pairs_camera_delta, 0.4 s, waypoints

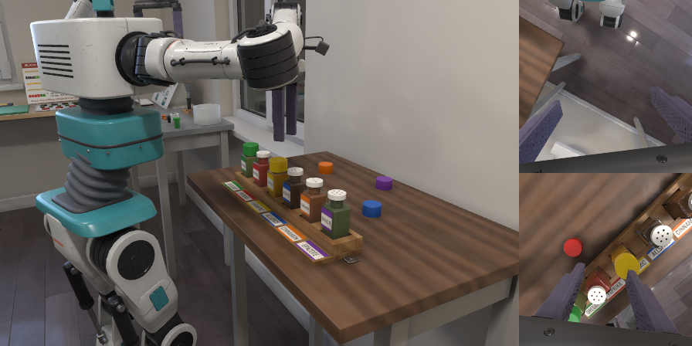R 62 -95 997, 2 95 32, -46 29 -84, 60. L -307 -385 1299, 2 95 33, -90 -12 41, 128. Base. Camera 412, -2 -95 -33

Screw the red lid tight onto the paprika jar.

R: position x=+19 y=+26 z=+45 rotation rx=-0.8 ry=-44.5 rz=-15.6 | L: position x=+0 y=+0 z=+0 | base forward=+0 left=+0 turn_left=+0.0
